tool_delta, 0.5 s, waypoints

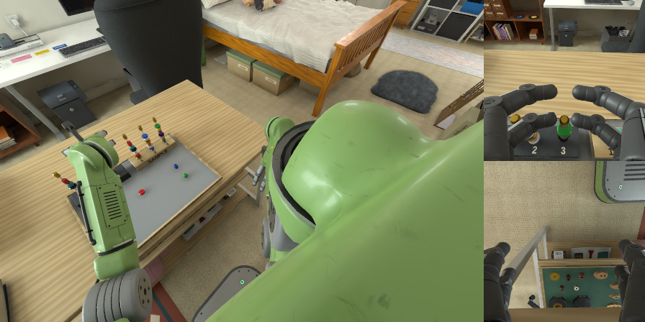R 115 674 428, 0 100 0, -68 0 -73, 126, tips 18 -74 147, 18 74 147, -18 74 147, -18 -74 147. L -496 483 417, -63 51 59, 68 1 73, 15, tips 18 16 131, 18 -16 131, -18 -16 131, -18 16 131. Base. Camera 669, 0 81 59, 100 0 0

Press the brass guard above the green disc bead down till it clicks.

R501500500500500499500 L509500495500500500494t500495500i500505500m500505500r500495500 B500500500
